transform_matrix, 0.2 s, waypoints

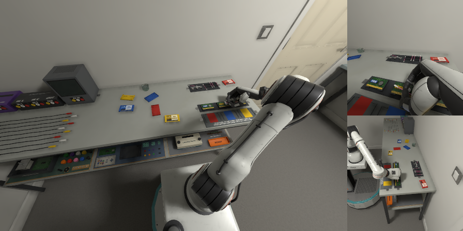R 535 -334 37, -1 62 -78, 100 1 -1, 0, tips 24 58 154, 27 74 156, 9 64 89, -15 61 79, -31 60 72. Base. Camera 16 142 636, 62 -10 -78, -16 -99 0
matrix: -0.002 1.000 -0.009 0.535 0.783 0.008 0.622 -0.334 0.622 -0.006 -0.783 0.037; gripper: 0.000; thumb: 0.024 0.058 0.154; index: 0.027 0.074 0.156; middle: 0.009 0.064 0.089; ring: -0.015 0.061 0.079; little: -0.031 0.060 0.072
base: 0.000 0.000 0.000

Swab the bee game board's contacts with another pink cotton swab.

matrix: -0.002 1.000 -0.007 0.536 0.782 0.006 0.623 -0.334 0.623 -0.005 -0.782 0.037; thumb: 0.024 0.062 0.152; index: 0.027 0.071 0.155; little: -0.031 0.059 0.073
